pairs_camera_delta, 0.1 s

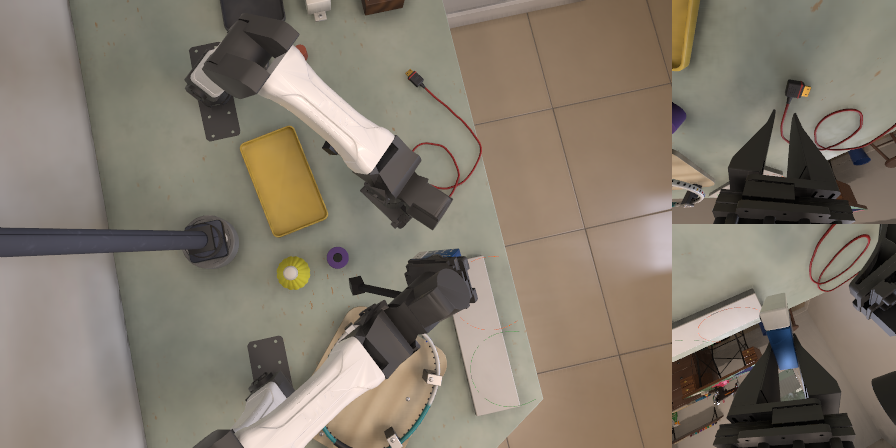R 171 70 858, 60 -36 72, -30 -93 -21, 24. L 83 -73 953, 16 12 98, 70 -71 -2, 22. Camera 976, 1 -10 -100

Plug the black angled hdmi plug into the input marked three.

R: grip=-10 | L: position x=+1 y=+0 z=+2 rotation rx=-0.1 ry=+0.2 rz=+0.0 grip=-5
